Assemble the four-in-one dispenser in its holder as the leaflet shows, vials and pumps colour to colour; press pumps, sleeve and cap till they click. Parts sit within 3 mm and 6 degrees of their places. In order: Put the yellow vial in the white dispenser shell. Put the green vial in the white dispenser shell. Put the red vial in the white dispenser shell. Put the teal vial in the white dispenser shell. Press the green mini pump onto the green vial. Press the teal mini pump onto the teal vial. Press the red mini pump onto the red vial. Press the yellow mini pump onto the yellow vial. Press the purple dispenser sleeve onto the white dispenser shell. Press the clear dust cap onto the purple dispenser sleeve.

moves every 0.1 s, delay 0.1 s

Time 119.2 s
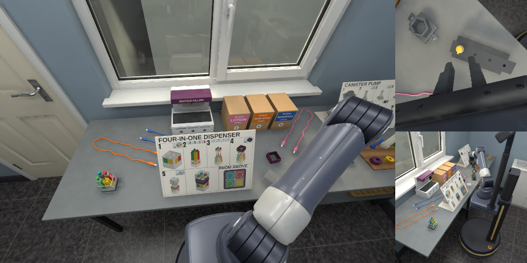C549 R665661367528595486457499410028e593567322 E494549

R501501500
hold
R499499500500501500500
hold
hold
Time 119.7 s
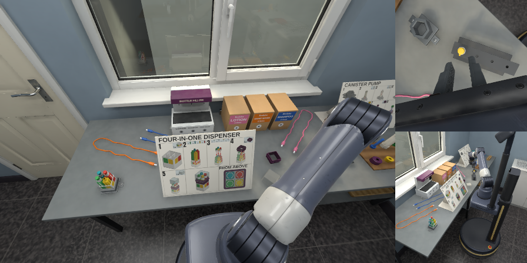C549 R666662367529595486456500410028e594569323 E494549

R499500499
hold
R501501500500504500500
R502503500500511500500
R503507501501518500500
R503510501501524500500
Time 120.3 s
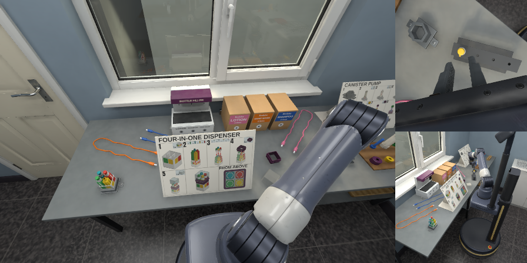C549 R667663367527595483446500416028e595571324 E494549

R503512500500524500500
R504513499500518500500
R504515497500510500500
R504519494500504499500
R503518494
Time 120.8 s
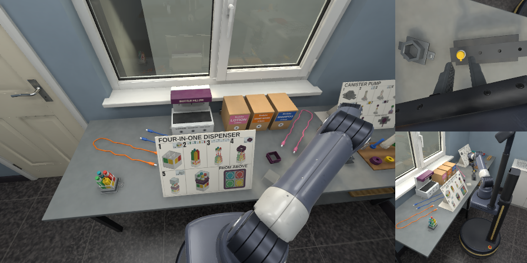C549 R669671367520595475422500437028e600583327 E494549

R502514495
R502507497500499500472
hold
hold
hold
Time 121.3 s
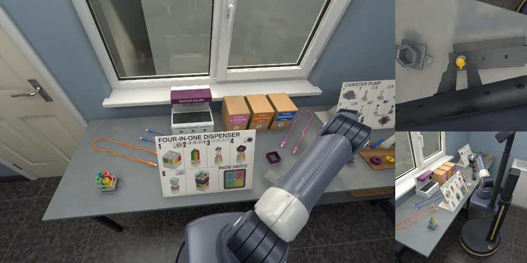C549 R670676365520595475422500437015e601586327 E494549

hold
R499499500
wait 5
R498499499
R497499499
hold
R499499499
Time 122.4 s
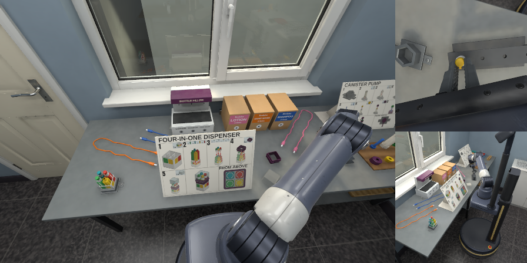C549 R670676365520595475422500437014e601586328 E494549

hold
R499497499
R499484499
R499469499
R497454499500499500500
R493444498500498500500
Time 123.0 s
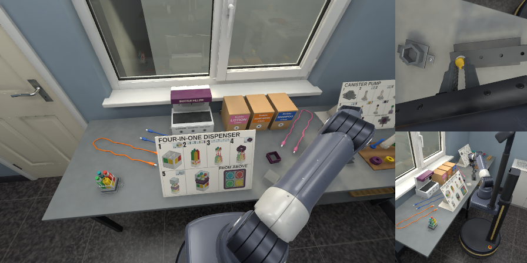C549 R670670365520595475422500437014e600582327 E494549

R482442495500495500500
R470448492500493501500
R456458487500491501500
R447468483500490501500
R444474481500490501500
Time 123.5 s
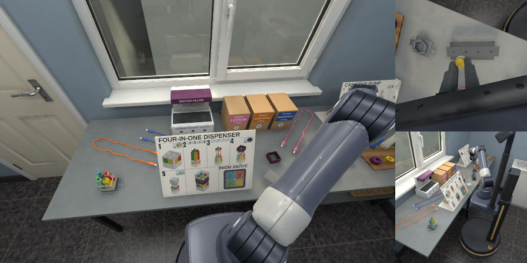C549 R657643362522595478430500429014e587559319 E494549

R443475481500490501500
R444475481500489501500
R443475481500488501500
R442475482500488502500
R442476484500487502500
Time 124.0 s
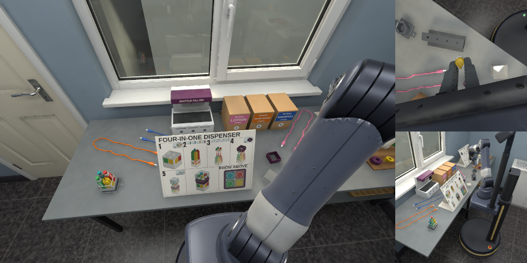C549 R624628351526595484448500415014e560534298 E494549

R441477487500485501500
R440480491500483501500
R439482496500481501500
R438484501500478501500
R438487506500476501500
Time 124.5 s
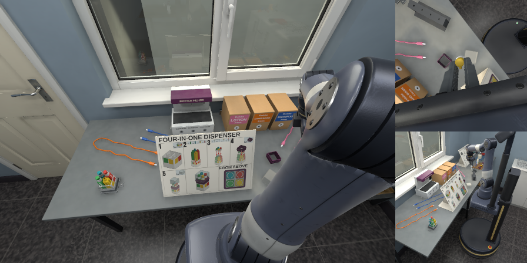C549 R595617345529595492473500404014e544527281 E494549

R437490510500475501500
R436493514499473501500
R436495518499471502500
R436497520500471502500
R436498519501472501500
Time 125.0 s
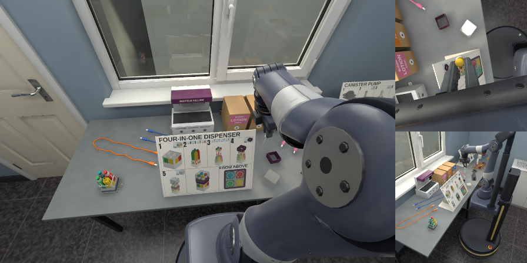C549 R562612351529596505522499402014e539526268 E494549

R435499513500472501500
R434500506500471501500
R434501498500471501500
R435500491500472501500
R437501483500472501500
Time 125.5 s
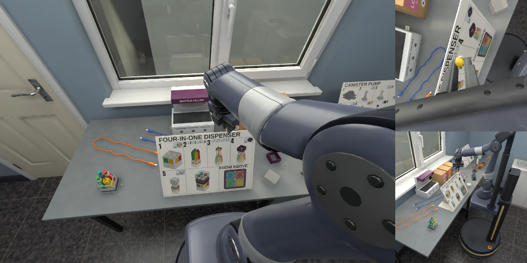C549 R527612355522596519568499427014e539526268 E494549

R438502476500471501500
R439503474500471501500
R438505475500471501500
R437509477500472501500
R436511479499473501500
